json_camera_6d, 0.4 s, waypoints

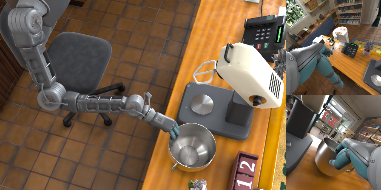R 137 165 1567, 43 60 67, 76 16 -63, 0, tips 17 37 123, 20 53 124, 5 50 123, -13 50 121. L 177 -528 1341, 5 67 74, -76 50 -41, 96, tips 15 12 123, 21 -106 124, 4 -106 125, -13 -107 122. Camera 1593, -6 -48 -87
{"right": {"position": [0.137, 0.165, 1.567], "rotation": [0.489, -0.781, 0.388, 0.760, 0.163, -0.629], "gripper": 0.000, "thumb": [0.017, 0.037, 0.123], "index": [0.020, 0.053, 0.124], "middle": [0.005, 0.050, 0.123], "ring": [-0.013, 0.050, 0.121]}, "left": {"position": [0.177, -0.528, 1.341], "rotation": [0.648, 0.541, -0.536, -0.760, 0.502, -0.412], "gripper": 0.096, "thumb": [0.015, 0.012, 0.123], "index": [0.021, -0.106, 0.124], "middle": [0.004, -0.106, 0.125], "ring": [-0.013, -0.107, 0.122]}}

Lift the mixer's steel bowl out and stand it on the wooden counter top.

{"right": {"position": [0.138, 0.170, 1.575], "rotation": [0.489, -0.778, 0.393, 0.753, 0.150, -0.640], "gripper": 0.000, "thumb": [0.013, 0.071, 0.105], "index": [0.019, 0.033, 0.115], "middle": [0.005, 0.044, 0.119], "ring": [-0.011, 0.042, 0.117]}, "left": {"position": [0.177, -0.528, 1.341], "rotation": [0.648, 0.541, -0.536, -0.760, 0.502, -0.413], "gripper": 0.096, "thumb": [0.015, 0.012, 0.123], "index": [0.021, -0.106, 0.124], "middle": [0.004, -0.106, 0.125], "ring": [-0.013, -0.107, 0.122]}}
